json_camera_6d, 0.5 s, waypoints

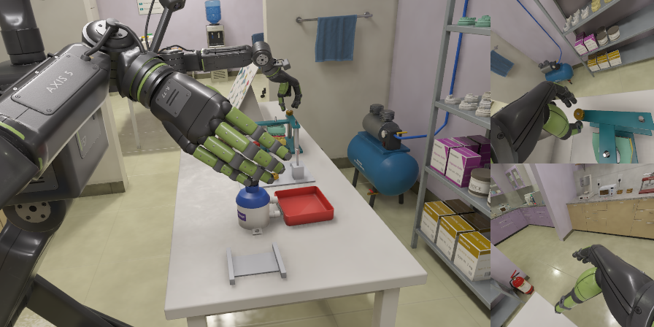R 18 -28 474, 74 45 50, 36 36 -86, 96, tips 15 -12 123, 21 106 124, 4 106 125, -13 107 122, -28 104 102. L 159 -208 1326, 7 91 42, -81 29 -51, 38, tips 15 -20 124, 23 -73 125, 6 -73 125, -10 -40 66, -22 -39 59. Base. Camera 497, -6 -91 -41
{"right": {"position": [0.018, -0.028, 0.474], "rotation": [0.564, -0.819, -0.105, 0.363, 0.360, -0.859], "gripper": 0.096, "thumb": [0.015, -0.012, 0.123], "index": [0.021, 0.106, 0.124], "middle": [0.004, 0.106, 0.125], "ring": [-0.013, 0.107, 0.122], "little": [-0.028, 0.104, 0.102]}, "left": {"position": [0.159, -0.208, 1.326], "rotation": [0.581, 0.304, -0.755, -0.811, 0.295, -0.506], "gripper": 0.038, "thumb": [0.015, -0.020, 0.124], "index": [0.023, -0.073, 0.125], "middle": [0.006, -0.073, 0.125], "ring": [-0.010, -0.040, 0.066], "little": [-0.022, -0.039, 0.059]}, "base": [0.000, 0.000, 0.000]}

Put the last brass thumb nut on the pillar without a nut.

{"right": {"position": [0.017, -0.029, 0.474], "rotation": [0.563, -0.820, -0.107, 0.363, 0.361, -0.859], "gripper": 0.096, "thumb": [0.015, -0.012, 0.123], "index": [0.021, 0.106, 0.124], "middle": [0.004, 0.106, 0.125], "ring": [-0.013, 0.107, 0.122], "little": [-0.028, 0.104, 0.102]}, "left": {"position": [0.137, -0.201, 1.243], "rotation": [0.606, 0.232, -0.761, -0.728, 0.548, -0.413], "gripper": 0.038, "thumb": [0.015, -0.020, 0.124], "index": [0.023, -0.073, 0.125], "middle": [0.006, -0.073, 0.125], "ring": [-0.010, -0.040, 0.066], "little": [-0.021, -0.039, 0.059]}, "base": [0.000, 0.000, 0.000]}
